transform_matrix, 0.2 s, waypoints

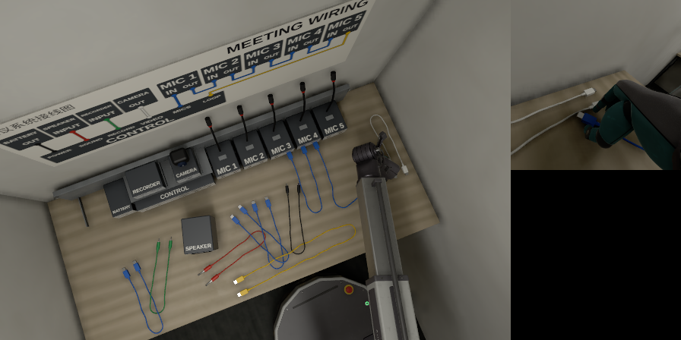R 665 -423 28, 18 -29 -94, -88 -48 -2, 13, tips 15 25 122, 15 70 123, 6 37 86, -9 31 78, -19 32 70. Base. Camera 626 146 1404, 17 -7 -98, -42 -91 0
matrix: 0.441 -0.879 0.180 0.665 -0.832 -0.476 -0.286 -0.423 0.337 -0.024 -0.941 0.028; gripper: 0.013; thumb: 0.015 0.025 0.122; index: 0.015 0.070 0.123; middle: 0.006 0.037 0.086; ring: -0.009 0.031 0.078; little: -0.019 0.032 0.070
base: 0.000 0.000 0.000

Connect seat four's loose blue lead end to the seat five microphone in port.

matrix: 0.441 -0.879 0.180 0.666 -0.832 -0.476 -0.287 -0.424 0.338 -0.024 -0.941 0.019; ring: -0.009 0.031 0.077; little: -0.018 0.033 0.071
